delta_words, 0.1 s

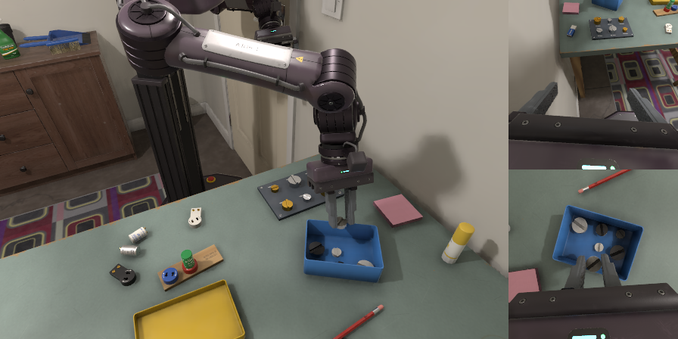R 147 469 404, 8 93 -36, -98 1 -20, 24. L 63 373 939, 19 66 -73, -97 4 -22, 110. Camera 548, -3 64 77, 100 5 0

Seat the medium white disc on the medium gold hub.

R left 22 away 23 cw 9 tipleft 1 close 24 L right 0
